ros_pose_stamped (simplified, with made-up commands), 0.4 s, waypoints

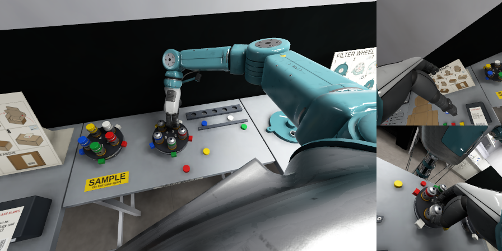R 450 -185 117, 0 -1 -100, -71 71 -1, 25, tips 14 26 124, 24 66 125, 6 65 125. L 446 351 528, 0 0 -100, -100 0 0, 96, tips 15 12 123, 21 -106 124, 4 -106 125. Base. Head -31 54. Camera 105 -38 589, 51 -31 -81, -52 -85 0
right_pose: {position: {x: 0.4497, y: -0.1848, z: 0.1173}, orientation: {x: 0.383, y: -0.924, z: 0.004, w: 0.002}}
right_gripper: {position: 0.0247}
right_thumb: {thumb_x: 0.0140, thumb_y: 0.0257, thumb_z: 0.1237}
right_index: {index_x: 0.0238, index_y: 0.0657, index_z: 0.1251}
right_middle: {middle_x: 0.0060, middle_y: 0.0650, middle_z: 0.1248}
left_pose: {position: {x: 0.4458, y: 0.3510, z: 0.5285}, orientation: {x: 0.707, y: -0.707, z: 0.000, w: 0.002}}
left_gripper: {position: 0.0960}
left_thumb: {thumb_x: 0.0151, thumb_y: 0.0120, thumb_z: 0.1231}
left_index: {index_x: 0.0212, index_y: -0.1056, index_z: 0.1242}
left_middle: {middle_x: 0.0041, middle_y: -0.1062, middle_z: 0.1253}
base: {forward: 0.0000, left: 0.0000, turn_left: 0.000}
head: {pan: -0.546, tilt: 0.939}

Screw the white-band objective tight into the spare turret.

right_pose: {position: {x: 0.4492, y: -0.1855, z: 0.1173}, orientation: {x: -0.049, y: -0.999, z: 0.002, w: -0.002}}
right_gripper: {position: 0.0092}
right_thumb: {thumb_x: 0.0170, thumb_y: 0.0445, thumb_z: 0.1186}
right_index: {index_x: 0.0222, index_y: 0.0556, index_z: 0.1220}
right_middle: {middle_x: 0.0055, middle_y: 0.0561, middle_z: 0.1215}
left_pose: {position: {x: 0.4458, y: 0.3509, z: 0.5285}, orientation: {x: 0.707, y: -0.707, z: 0.000, w: 0.001}}
base: {forward: -0.0002, left: -0.0001, turn_left: 0.000}
head: {pan: -0.543, tilt: 0.938}
